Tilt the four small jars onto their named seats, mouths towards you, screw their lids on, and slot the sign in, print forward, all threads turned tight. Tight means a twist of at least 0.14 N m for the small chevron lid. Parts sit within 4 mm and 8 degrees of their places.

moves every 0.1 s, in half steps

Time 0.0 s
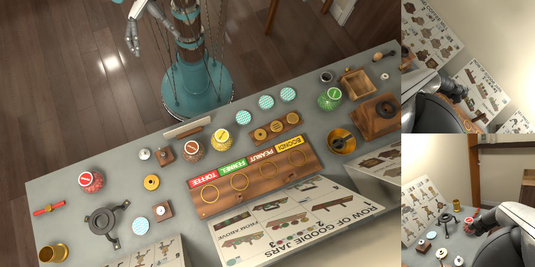C569 R462653374535571439411505455096t515488623i521606624m504606625e424667445 L556649419429507430432471567096t515512623i521394624m504394625e552652538

hold
R500502500 L500502500
R500510500e500510500 L500510500e504508501
R500522500e500522500 L500522500e506518503
R500532500e501534499 L500532500e506528503
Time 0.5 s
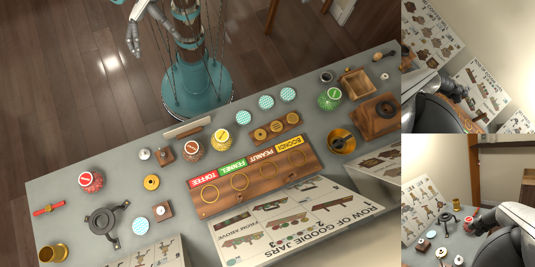C569 R462655374535571439411505455096t515488623i521606624m504606625e424669445 L556651419429507430432471567096t515512623i521394624m504394625e553654538

R500538500e501540499 L500538500e506534503
R500548500e499544501 L500548500e506538503
R500556500e492546506 L500556500e506538503
R500552500e495544503 L500552500e504538501
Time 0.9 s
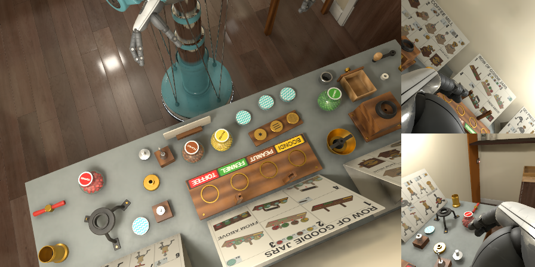C569 R462665374535571439411505456096t515488623i521606624m504606625e423678446 L556661419429507430432471567096t515512623i521394624m504394625e554661539

R500544500e500542500 L500544500e504538501
R500540500e501542499 L500542500e503538500
R500542500e501542499 L500544500e503538500
R500544500e500544500 L500544500e503538500
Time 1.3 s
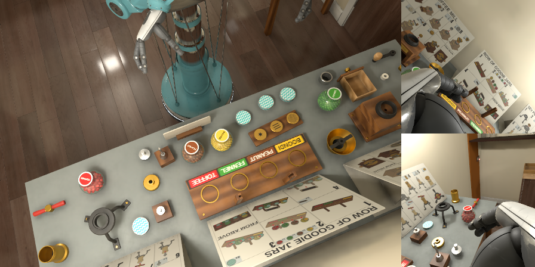C569 R462674374535571439411505455096t515488623i521606624m504606625e423687446 L556671419429507430432471567096t515512623i521394624m504394625e555669539

R500544500e501544499 L500542500e503540500
R500544500e501544499 L500542500e503540500
R501544499e501544499 L500544500e504538501
R500542500e503544497 L500542500e504538501
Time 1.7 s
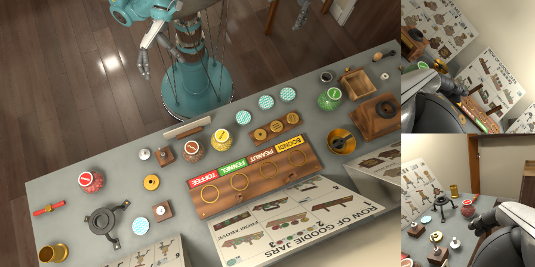C569 R462684374535571439411505455096t515488623i521606624m504606625e423696446 L556680419429507430432471567096t515512623i521394624m504394625e555678539

R500546500e500544500 L500546500e503540500
R500544500e501544499 L500544500e503540500
R500544500e501544499 L500546500e504538501
R500542500e503544497 L500542500e504538501
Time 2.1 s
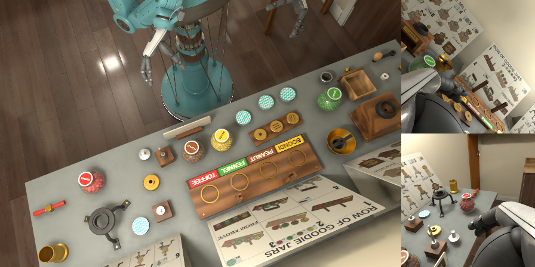C569 R462693374535571439411505455096t515488623i521606624m504606625e423706445 L556689419429507430432471567096t515512623i521394624m504394625e556686540

R501544499e501544499 L500544500e503538500
R501544499e503544497 L500542500e503536500
R504548498501500501500e503544497 L500544500e506536500
R503550497e503544497 L500544500e506536500
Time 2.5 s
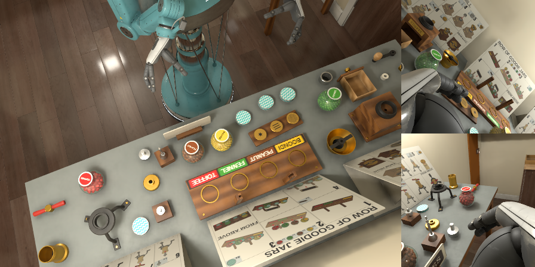C569 R462702374534572439411505456096t515488623i521606624m504606625e423715445 L556698419429507430432471567096t515512623i521394624m504394625e557694540

R503548497501500501500e505544497 L500540500e504536501
R501540499501500501500e508544494 L500532500e504536501
R501530499e510536492 L500524500e504528501
R500518497e505520494 L500514500e504514501
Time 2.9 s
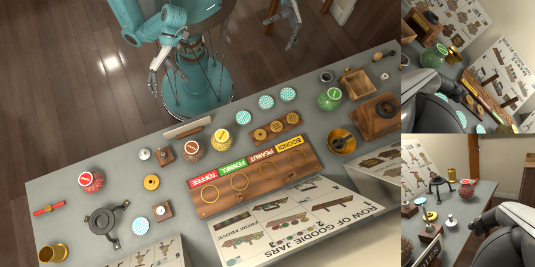C569 R462711373534573440411505455096t515488623i521606624m504606625e424724444 L556706419429507430432471567096t515512623i521394624m504394625e558701540

Re501504499 L500504500e504502501
R499502501
hold
hold
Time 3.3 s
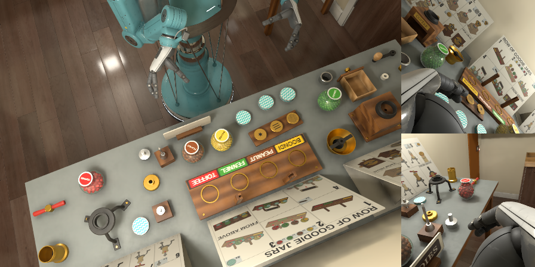C569 R462712373534573440411505455096t515488623i521606624m504606625e424725444 L556706419429507430432471567096t515512623i521394624m504394625e558701540

hold
R498500482493494507500 L497500497491502489500t500496501i500504501m500505500
R496498459481486515500 L497500495482504478500t500494502m500502500
R495496437470476524500 L495500488475508464500t500499500
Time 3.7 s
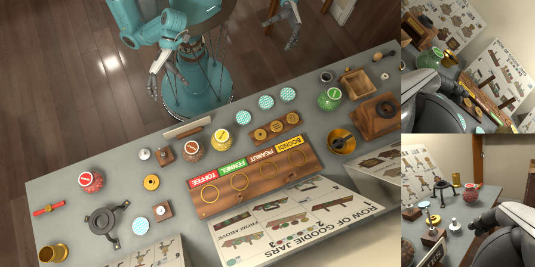C569 R462712369533571437413497451096t515488623i521606624m504606625e420725441 L555706419428508431431480570096t515509624i521398625m504397625e560700540

R497494422462468530500 L493498481473512452500t500499500m500502500
R502490413456460533500 L490496472477518445500
R507486412454452536500 L485494465486526441500
R510484417454446539500 L479494457504530447500e582490439
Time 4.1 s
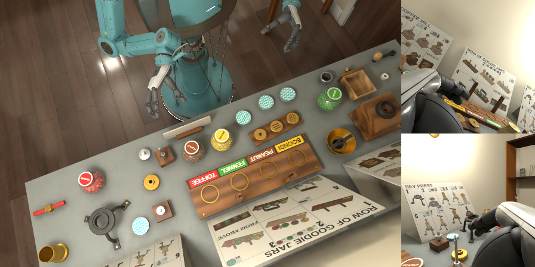C569 R463709352536558427433462436096t515488623i521606624m504606625e400721429 L553706414425525438441517579094t515508624i521398625m504398625e565703534

R514484427455442541500 L478494453522530458500
R517484440460438539500 L482494454532524470500
R517484451462436539500 L487496461536516478500
R515484465467436540500 L488496468529510486500
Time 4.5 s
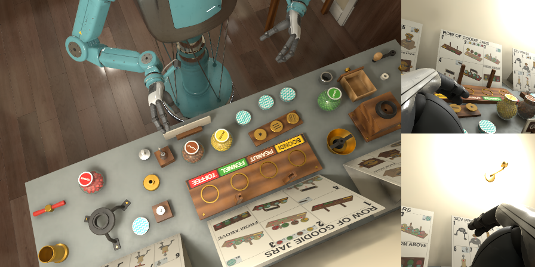C569 R467705338552549430479428434096t515488623i521606624m504606625e379705415 L549706405425553460460511591094t515508624i521398625m504399625e582700517

R513484477470436540500 L492498476521506489500
R511484491472436540500 L496498486
R507486501475438540500
R502490507482450535500
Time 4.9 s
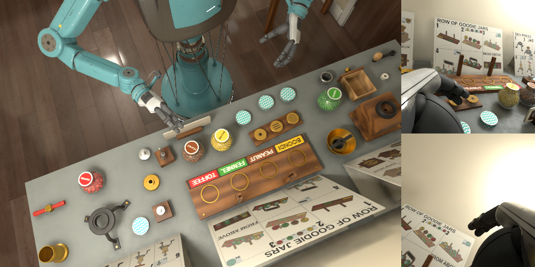C569 R469702336566553446528417452096t515488623i521606624m504606625e368688407 L548706402427560468463505593094t515508624i521398625m504399625e585700509

R499494510489460528500
R501496511490468523500
R495502512490470523500
R487502518488462532500
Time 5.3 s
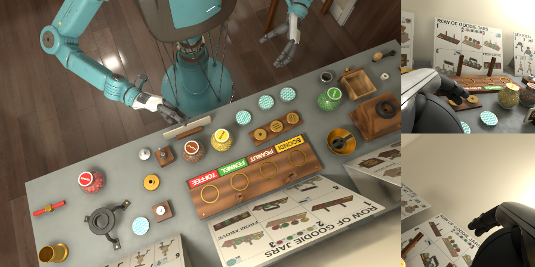C569 R469702338567562458553421469096t515488623i521606624m504606625e370695412 L548706402427560467463505593094t515508624i521398625m504399625e585700509

R480500528484450542500
R478502531480446549500
R475508531479446551500
R476514527476450554500
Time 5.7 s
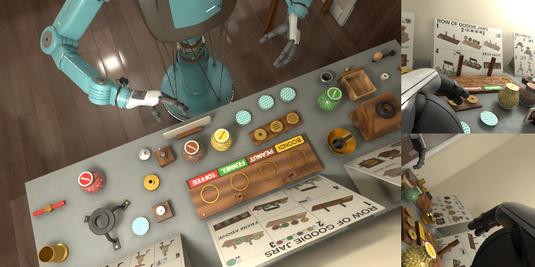C569 R464703345557577471581442504096t515488623i521606624m504606625e369690406 L548706402427560467463505593094t515508624i521398625m504399625e585700509

R481514518472456555500
R501508501463464553500
R526498489456470546500
R550482480455480532500
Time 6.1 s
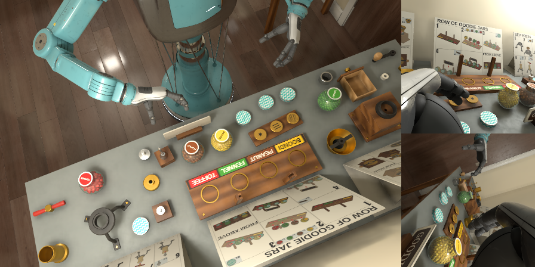C569 R463705346534586461590481539096t515488623i521606624m504606625e372682395 L548706402427560467463505593094t515508624i521398625m504399625e585700509

R561470480460488518500 L500500500
R556468486469494507500
R541474491479498503500
R522484496489500501500
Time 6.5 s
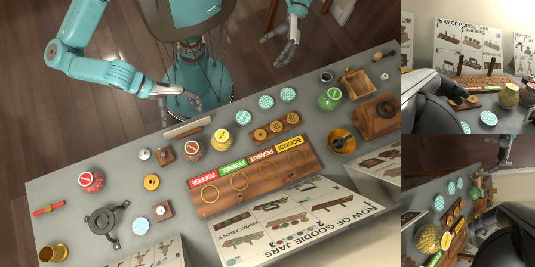C569 R474699342530577444589499546096t515488623i521606624m504606625e381684388 L548706402427560467463505593094t515508624i521398625m504399625e585700509

hold
hold
hold
B502498500
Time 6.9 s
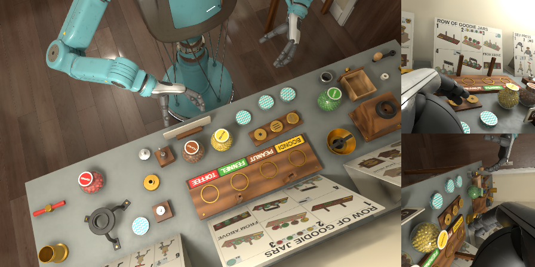C569 R475698341530576443589500546096t515488623i521606624m504606625e382684387 L548706402427560467463505593094t515508624i521398625m504399625e585700509

B509493498
B518484496
L498502496503500500500 B528475494
L497502495 B537468492
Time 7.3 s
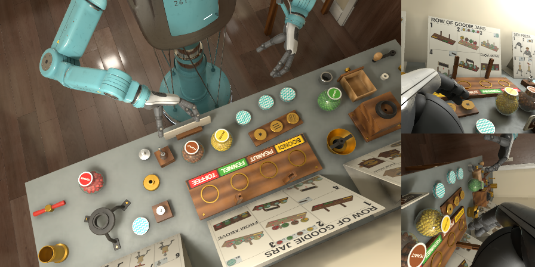C569 R470698330529576442589500545096t515488623i521606624m504606625e378684379 L543706389427560469464504593094t515508624i521398625m504399625e582700499

B542463491
B545460491
B546460491
B544462491
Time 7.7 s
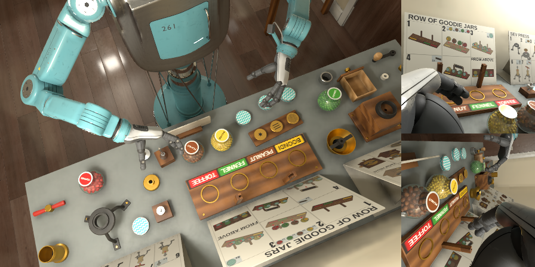C569 R458698304527576442591500542096t515488623i521606624m504606625e368684357 L533706361426560471467504594094t515508624i521398625m504399625e576700470

B539465491
B533471493
B525479495
B515487497
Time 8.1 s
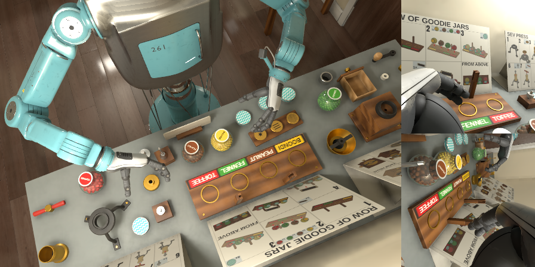C569 R449699287526576441591500540096t515488623i521606624m504606625e360684340 L526706343425561473469504595094t515508624i521398625m504399625e570700449

hold
hold
hold
hold
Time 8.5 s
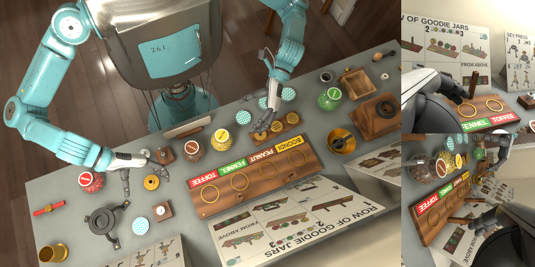C569 R449698287526576441592500540096t515488623i521606624m504606625e359684338 L526706343425560473469504595094t515508624i521398625m504399625e569700447

hold
hold
hold
L498508490501506496500
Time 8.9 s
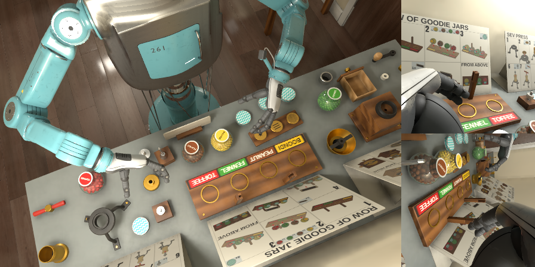C569 R449698287526576441592500540096t515488623i521606624m504606625e359684338 L525706343425561473469504595094t515508624i521398625m504399625e569700447

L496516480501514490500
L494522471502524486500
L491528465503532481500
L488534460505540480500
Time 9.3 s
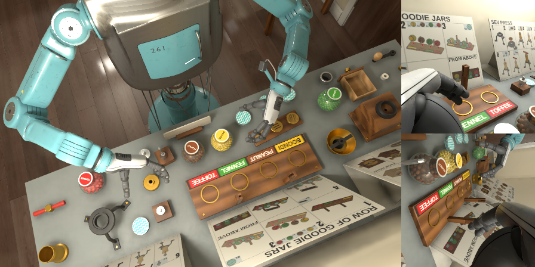C569 R449698287526576441592500540096t515488623i521606624m504606625e359684338 L524712337429569489488504599094t515508624i521398625m504399625e571700437

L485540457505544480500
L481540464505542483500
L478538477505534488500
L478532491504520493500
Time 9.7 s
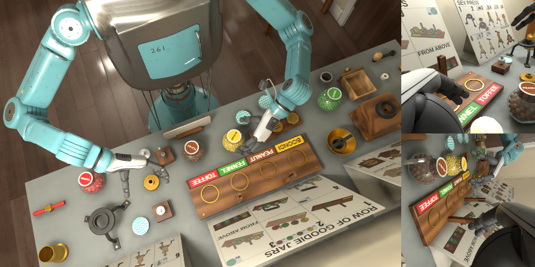C569 R449698287526576441592500540096t515488623i521606624m504606625e359684338 L520720331436576510516500599094t515508624i521398625m504399625e570700420

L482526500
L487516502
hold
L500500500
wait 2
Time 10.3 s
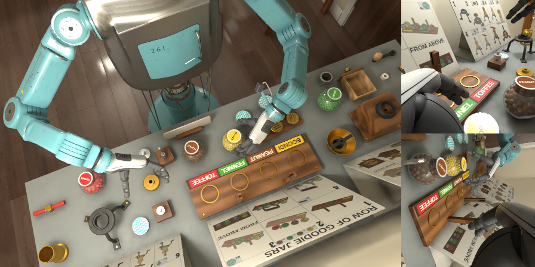C569 R449698287526576441592500540096t515488623i521606624m504606625e359684338 L518723331437577511517500598094t515508624i521398625m504399625e568701419

hold
L506488500
L514478499
L532474497500498500500
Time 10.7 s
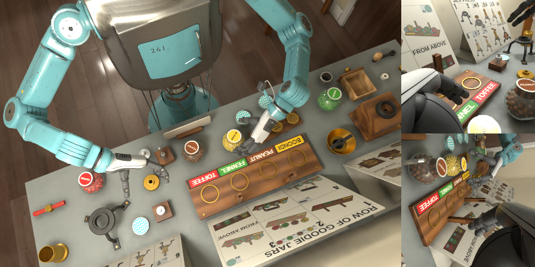C569 R449698287526576441592500540096t515488623i521606624m504606625e359684338 L520720331437577511517500599094t515508624i521398625m504399625e569700418

L549482496
L552500496500498500500
L542516498500496500500
L516522501
